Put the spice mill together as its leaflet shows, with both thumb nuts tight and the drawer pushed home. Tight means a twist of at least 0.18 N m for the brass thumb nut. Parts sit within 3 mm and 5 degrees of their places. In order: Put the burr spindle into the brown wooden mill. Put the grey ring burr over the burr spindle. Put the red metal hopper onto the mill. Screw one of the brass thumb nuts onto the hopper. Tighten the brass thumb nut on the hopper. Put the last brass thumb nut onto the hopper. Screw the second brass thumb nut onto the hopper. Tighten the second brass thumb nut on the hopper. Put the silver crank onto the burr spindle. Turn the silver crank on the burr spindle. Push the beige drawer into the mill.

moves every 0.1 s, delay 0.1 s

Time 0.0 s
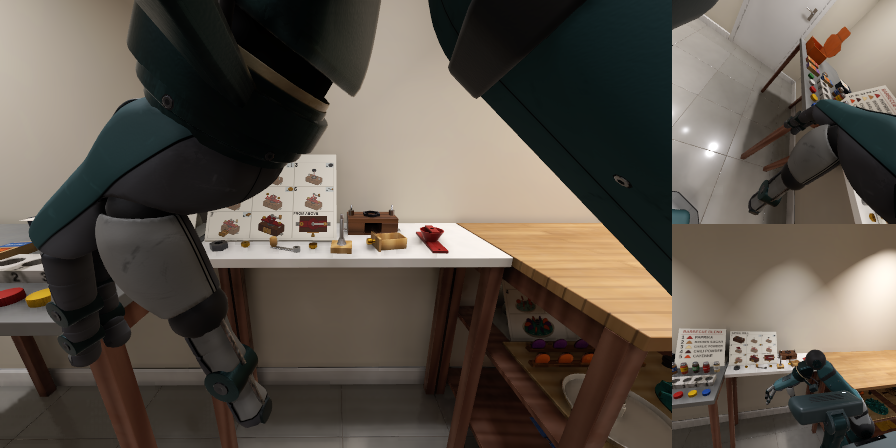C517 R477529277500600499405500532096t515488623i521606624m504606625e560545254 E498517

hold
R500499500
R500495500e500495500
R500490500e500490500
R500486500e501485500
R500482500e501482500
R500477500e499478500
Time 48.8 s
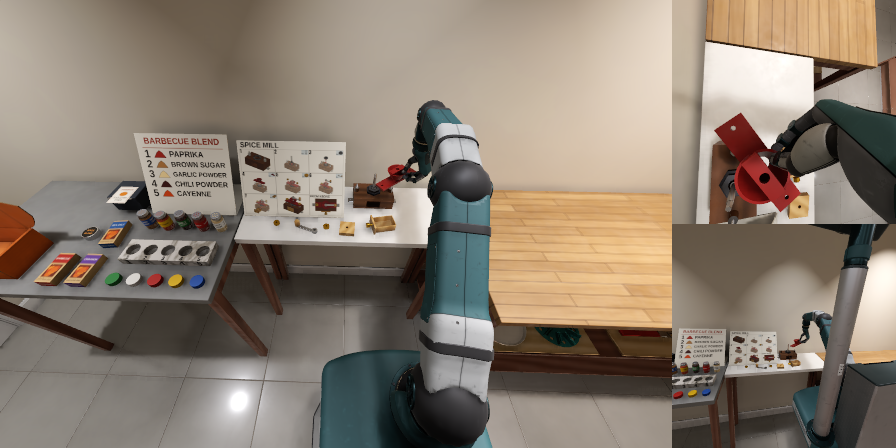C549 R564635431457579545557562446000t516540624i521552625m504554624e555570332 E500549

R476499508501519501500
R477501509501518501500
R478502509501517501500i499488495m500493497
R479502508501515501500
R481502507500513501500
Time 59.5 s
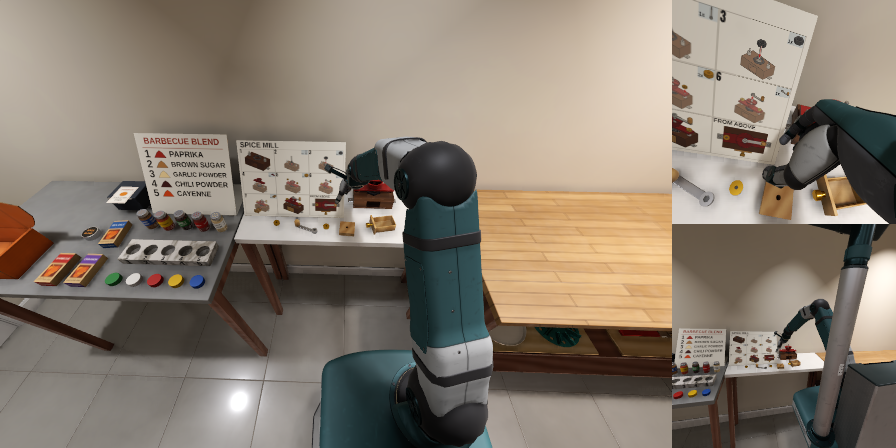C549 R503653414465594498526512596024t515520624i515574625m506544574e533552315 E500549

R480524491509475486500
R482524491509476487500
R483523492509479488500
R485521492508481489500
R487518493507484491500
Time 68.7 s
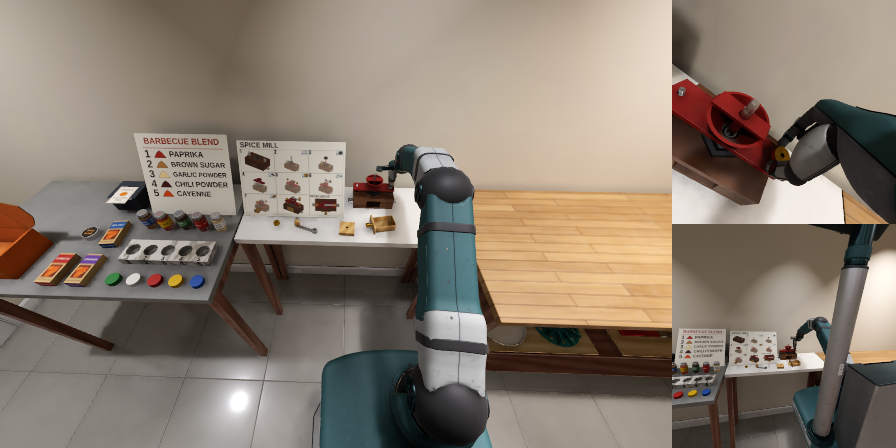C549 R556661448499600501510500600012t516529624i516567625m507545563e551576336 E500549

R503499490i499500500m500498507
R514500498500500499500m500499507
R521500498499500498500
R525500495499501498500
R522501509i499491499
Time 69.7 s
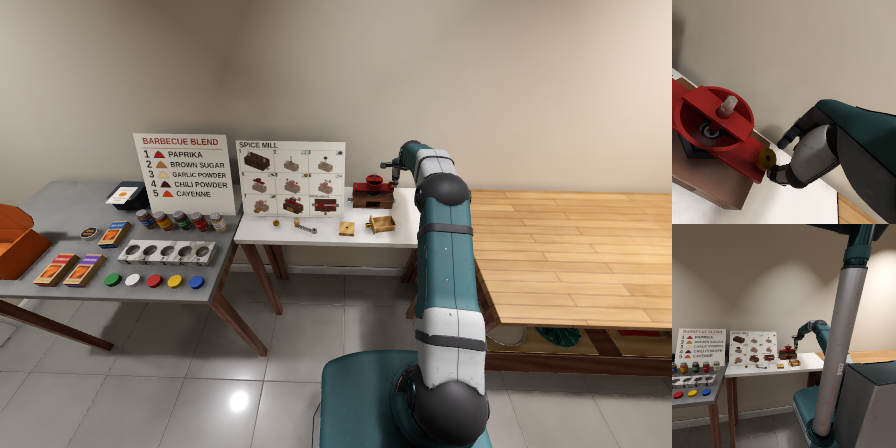C549 R561661451500600499510501599015t510524624i516565625m507543571e553581339 E500549

R481500491t510507500
R490500475t510512499
R504499476t504507499m499500501
R515499491500500499500t499501500
R521501498499500498500m500500501
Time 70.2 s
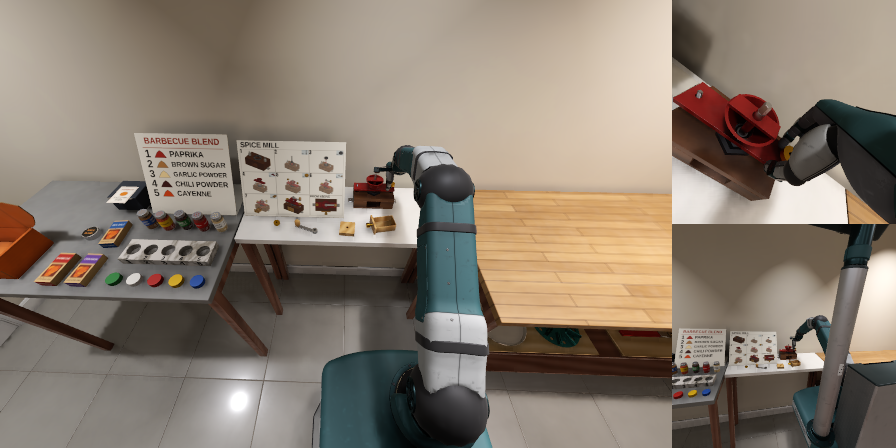C549 R556661445499600501510500600013t518528624i516569626m506543573e551574335 E500549

R526500496499501498500t498498501m500500501
R522500508i499494499
R512501525i500490499
R496502523i500496500
R485501508500500501500i500499500
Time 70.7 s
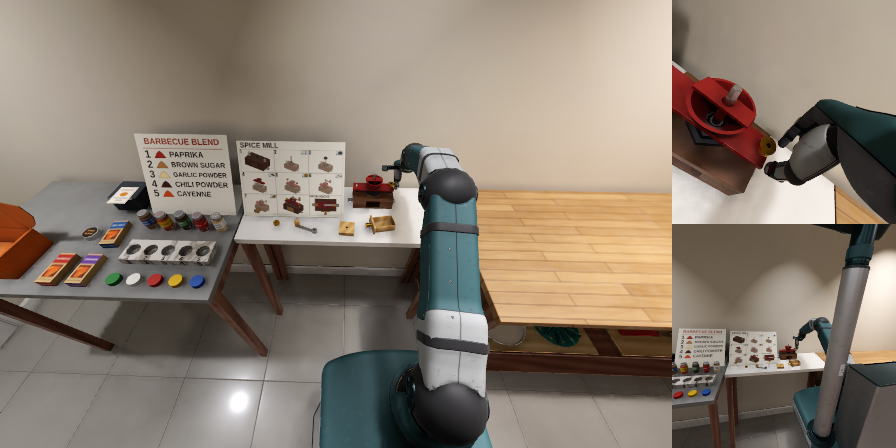C549 R564661451501600499510501599014t515526625i515566625m506543573e554581339 E500549

R479498502501500502500i500501500
R478499504501500502500t506503500
R481500491t509507499
R490499475t509512498
R504499476t504507499
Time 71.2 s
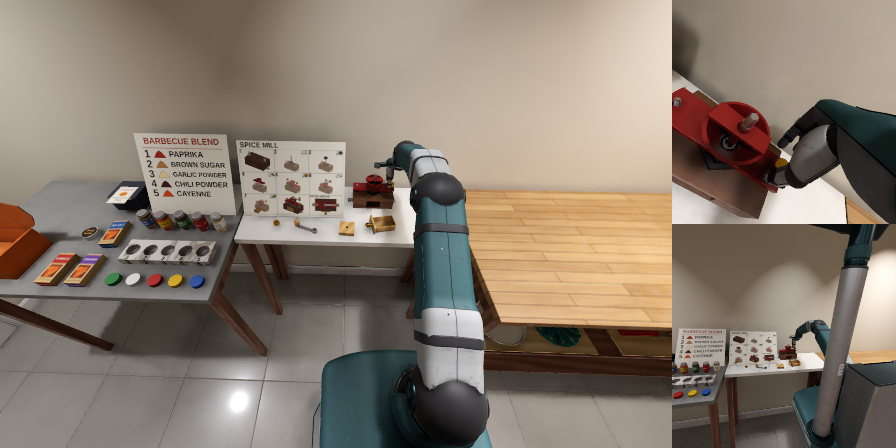C549 R555661450499600500510500600018t514522625i515567625m506543574e551580338 E500549

R516499491500500499500t499501500
R521502497499500498500
R525501496499500498500t498498500
R521501508499501499500i499493499
R511501525i500490498
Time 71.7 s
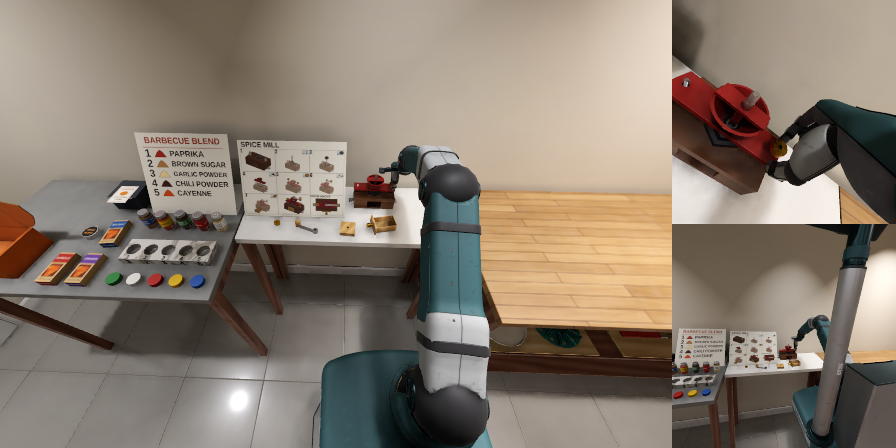C549 R562661444501600500510500600016t516527624i515573626m506543574e553575335 E500549

R497502523i500496499
R486501508500500501500i499500500m500500501
R480498502501500502500i500501500
R478499504501500502500t506503500
R481500491t509507500
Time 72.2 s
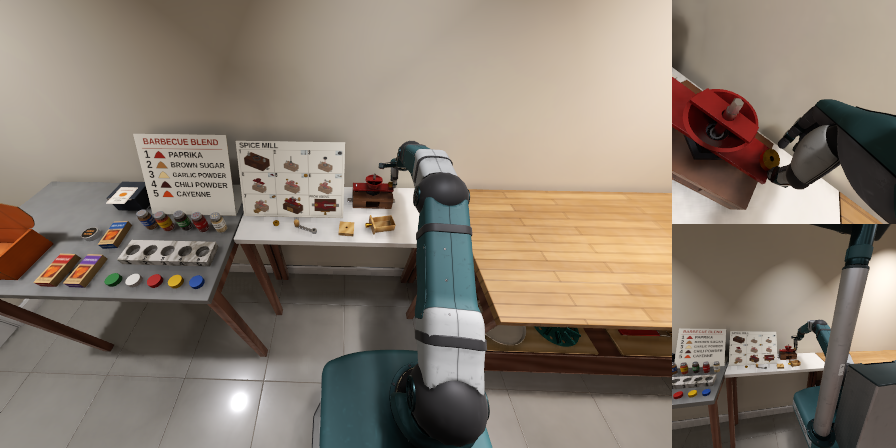C549 R559661451499600499510501599020t508521624i515567625m506543574e552581339 E500549

R489500475t509512499
R504499476
R515499491500500499500t499501500
R521501498499500498500
R526501496499501498500t498498500
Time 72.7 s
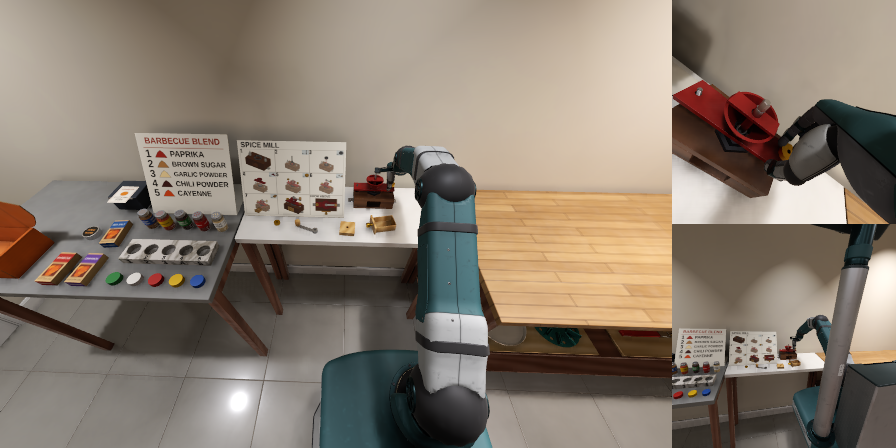C549 R557661445499600500510500600013t518528624i516569625m506543575e551574335 E500549

R522500508t499499500
R511501525i499491499
R496501523i500496500
R485501508500499501500i500499500
R480498502501500502500i500501500
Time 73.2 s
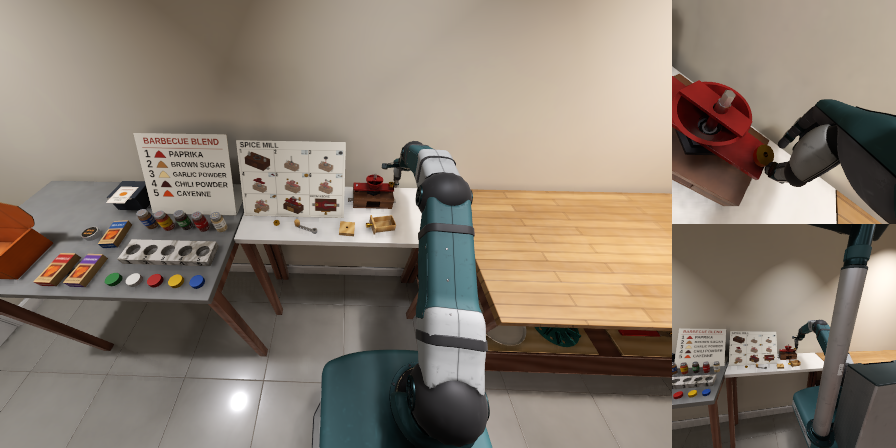C549 R563662451501600499510501599015t513525624i515567625m506543574e554582338 E500549

R478500504501500502500t506503500
R481500491t509507500
R489500475t510512499
R504499476t504507499
R516499491500501499500t499501500
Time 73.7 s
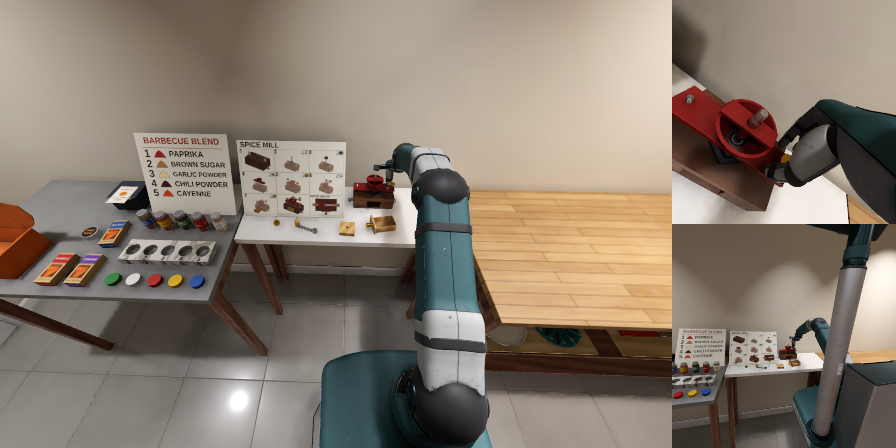C549 R555662447499600500510500600014t516526624i515567625m506543575e551576336 E500549

R521501498499500498500
R525501496499500498500i499497500
R521500508t499499500i499493499
R511500525i500490499
R496502523i500496499
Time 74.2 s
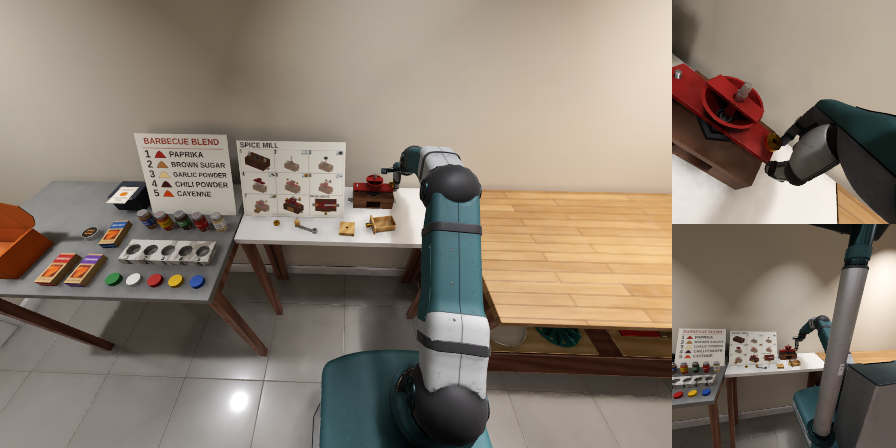C549 R563661448501600500510500599014t515527624i515568625m506543574e554579338 E500549

R486502508500500502500i501500500
R480498502501500502500i500501500
R478499504501500502500t507502500
R481500491t510506500
R489500475t511512499i500501500
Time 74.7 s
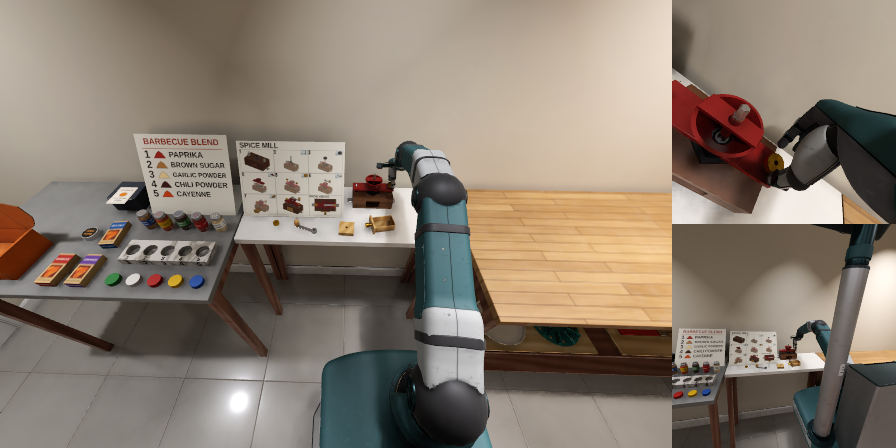C549 R556662452499600500510501600022t511518625i515566625m506543575e551580338 E500549

R504499476t504508499
R515499491500501499500t499501500
R521501498499500498500t497499500
R525501496499500498500
R522501508i499493499
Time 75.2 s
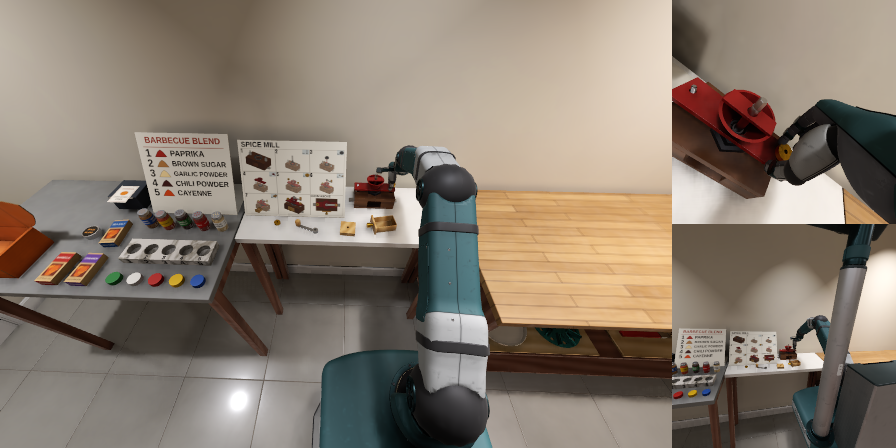C549 R559661445500600500510500600016t516527624i516573626m506543575e553574334 E500549

R511501525i499490499
R496501523i500496499
R485501508500500502500i499500500
R480498502501500502500i500501500
R479500505501500502500t507502501
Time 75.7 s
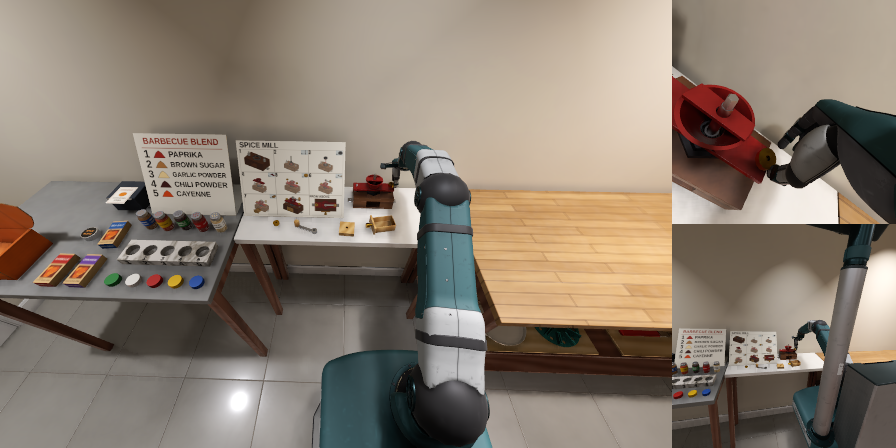C549 R560662451500600499510501599017t508523624i515566625m506543575e552582339 E500549

R485500499t510506500i500501500
R495500489t511513499
R507499487t506511498
R512499492500500499500t500503499
R509500498t497499500
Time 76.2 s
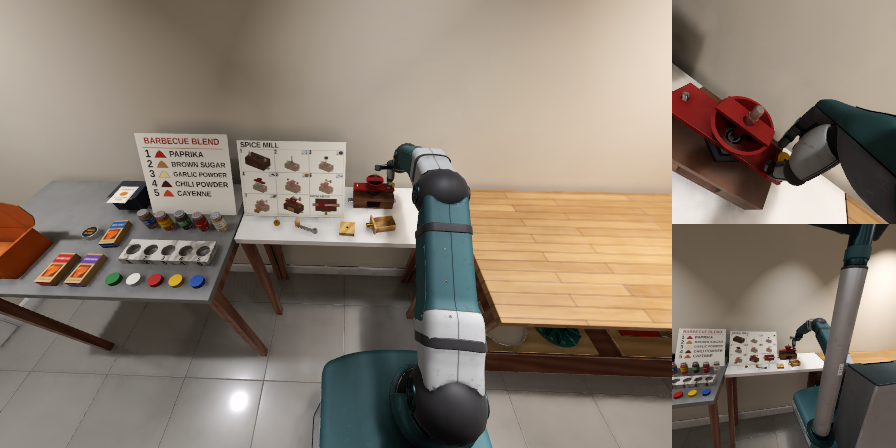C549 R557662449499600500510500599012t518528624i515567625m506543575e551578337 E500549

Rt496497501
hold
hold
R494500501500500501500
R488500500
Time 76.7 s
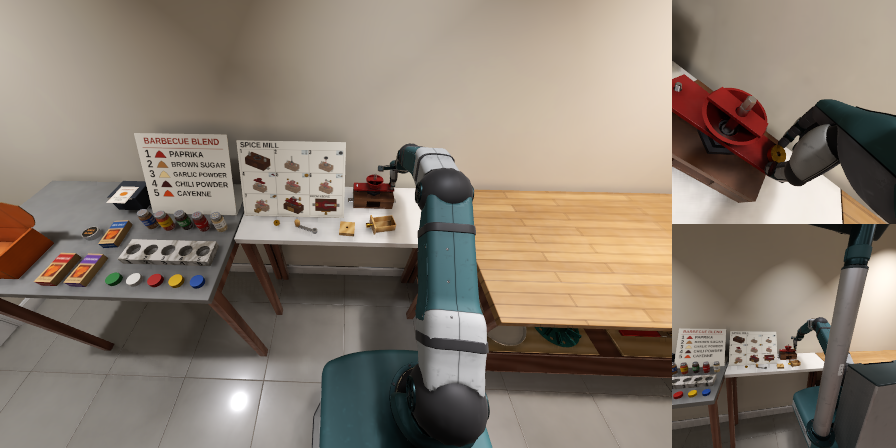C549 R559662448500600500510500599014t515526625i515567625m506543575e552577337 E500549

R487500492500500501500
R493500486
R504500490
R514500498500500499500i500499500
R521501497499500498500
